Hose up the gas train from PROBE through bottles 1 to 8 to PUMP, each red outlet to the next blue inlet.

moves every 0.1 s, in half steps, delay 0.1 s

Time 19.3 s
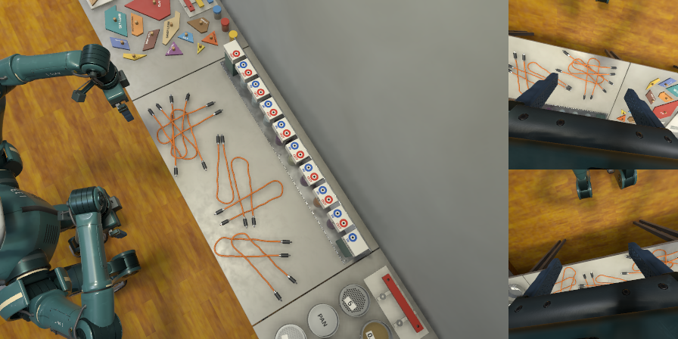C573 R409781300500600501453499588110e420740228 L412761382500600500452500588110e340728379

hold
R500494500 L500494500
R500482500e500482500 L500482500e500482500
R500466500e500464500 L500466500e500464500
R500454500e500456500 L500454500e502458499
R500450500e498456501 L500450500e502460496
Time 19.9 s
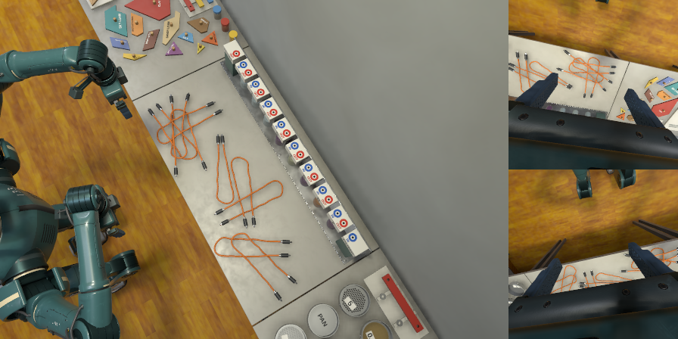C573 R409772300500600501453499588110e419734228 L412752382500600500452500588110e341721379

R500454500e498458501 L500456500e502460499
R500460500e500460500 L500460500e500460500
R500470500e503464498 L500470500e498460504
Re503478498 L500486500e496472505
hold
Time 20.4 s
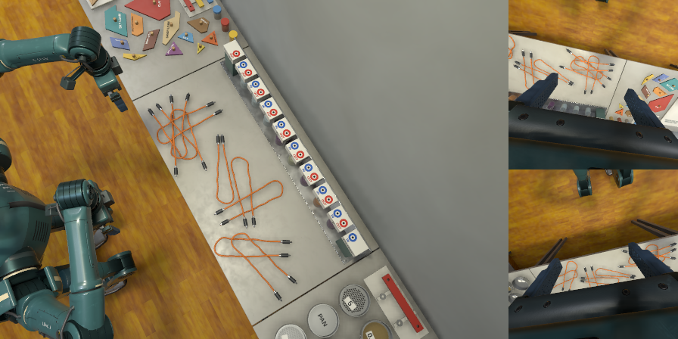C573 R409764300500600501453499588110e420724228 L412745382500600500452500588110e340711379

hold
R500498500
hold
hold
B505501500
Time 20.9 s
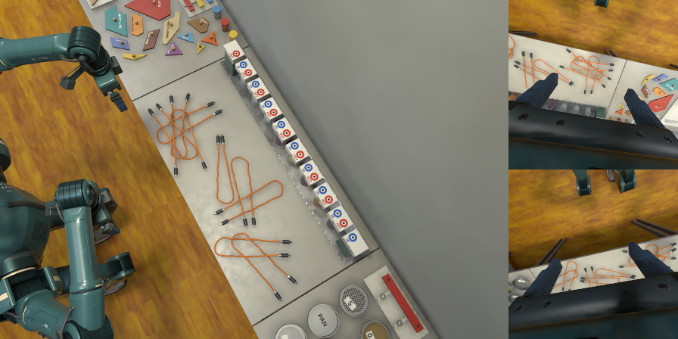C573 R409764300500600501453499588110e420724228 L412745382500600500452500588110e340711379

B515504500
B526507500
B536509500
B545511500
B552514500
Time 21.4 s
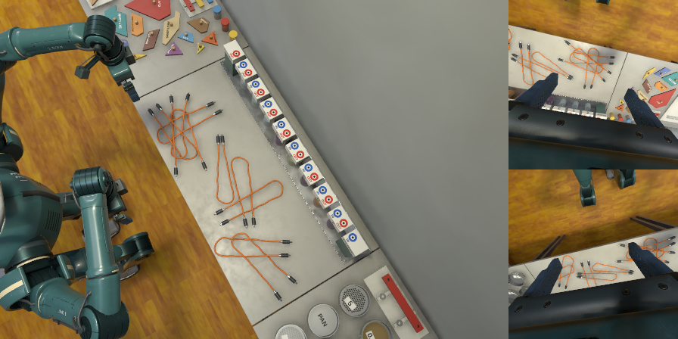C573 R421764311500600501453499588110e432724239 L424744393500600500452499588110e352711391

B558515500
B561516500
B562516500
B561516500
B558515500
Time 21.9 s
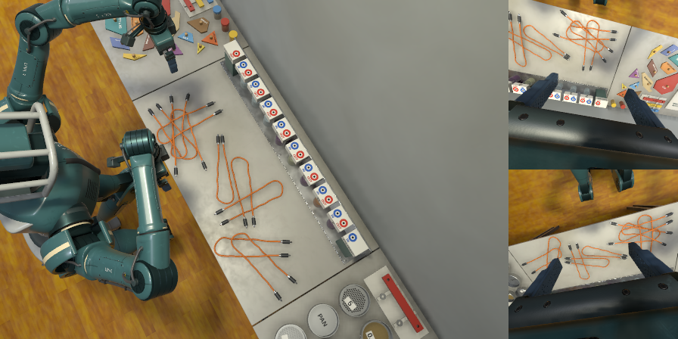C573 R449764338500600501453499588110e457724263 L452745419500600500452500588110e377711414

B554513500
B547512500
B538510500
B528507500
B518505500
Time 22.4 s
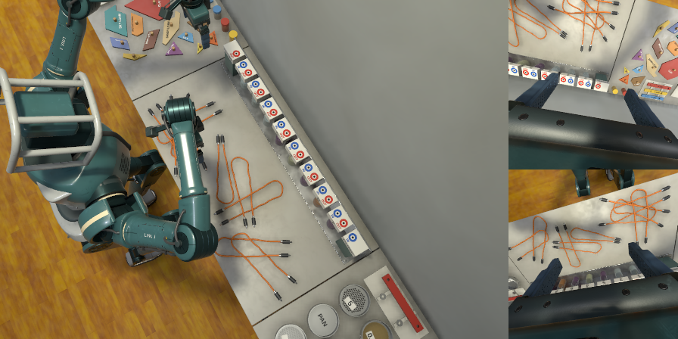C573 R465764353500600501453499588110e475724280 L468745434499600500452500588110e396711431

B508502500
hold
hold
hold
hold
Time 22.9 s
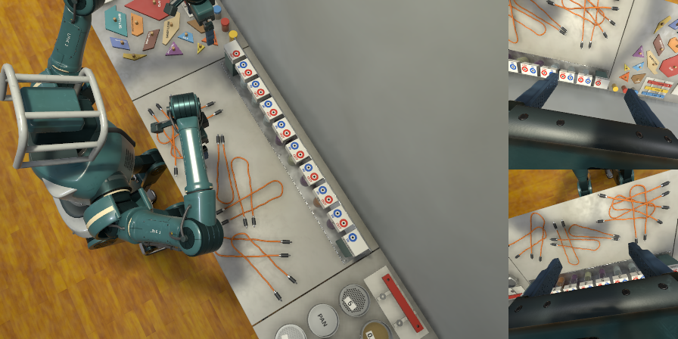C573 R466764354500600501453499588110e477724281 L469745435500600500452500588110e397711433

hold
hold
hold
L500504500
L501512502495496499500
L503524505486494499500
